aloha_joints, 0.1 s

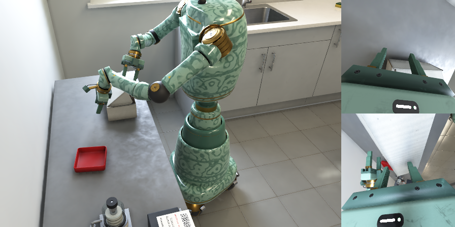R joints 44 36 -56 124 70 -81 -9, 425 -36 939, 33 56 -76, -90 -6 -43, 50. L joints 62 18 -65 74 73 -81 -102, 594 63 861, 32 -23 -92, 5 -96 26, 60. Torso joints 346. Base. Camera 474 1347 1705, -16 -80 -58, -98 19 0
[1.078, 0.309, -1.143, 1.291, 1.272, -1.420, -1.783, 0.55, 0.760, 0.624, -0.981, 2.162, 1.220, -1.418, -0.158, 0.46, 0.346, 0.000, 0.000, 0.000]

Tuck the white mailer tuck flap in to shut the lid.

[1.120, 0.148, -1.130, 1.036, 1.423, -1.461, -1.890, 0.55, 0.760, 0.625, -0.981, 2.158, 1.216, -1.416, -0.165, 0.45, 0.346, 0.000, 0.000, 0.000]
